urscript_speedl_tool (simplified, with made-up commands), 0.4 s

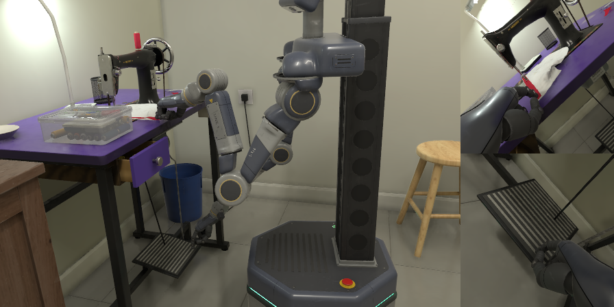R -150 928 1560, 6 100 0, -100 6 2, 0, tips 33 78 95, 28 104 123, 5 40 64, -10 38 58, -22 38 54. L -205 321 1247, -32 93 19, 79 37 -48, 0, tips 33 -78 95, 29 -110 121, 5 -40 64, -10 -37 59, -22 -37 54. Base. Camera 1067, -2 32 95, 100 5 0

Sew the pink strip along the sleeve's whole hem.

right: speedl(in_tool([0.000, 0.000, 0.000, 0.00, 0.00, 0.00]), a=5)
right: rq_move(255)
right: set_thumb([0.000, 0.000, 0.000])
right: set_index([0.000, 0.009, -0.004])
right: set_middle([0.000, 0.000, 0.000])
right: set_ring([0.000, 0.000, 0.000])
right: set_little([0.000, 0.000, 0.000])
left: speedl(in_tool([-0.005, -0.021, 0.007, 0.00, 0.00, 0.00]), a=5)
left: rq_move(255)
left: set_thumb([0.000, 0.000, 0.000])
left: set_index([0.000, 0.000, 0.000])
left: set_middle([0.000, 0.000, 0.000])
left: set_ring([0.000, 0.000, 0.000])
left: set_little([0.000, 0.000, 0.000])
set_base([0.000, 0.000, 0.000])
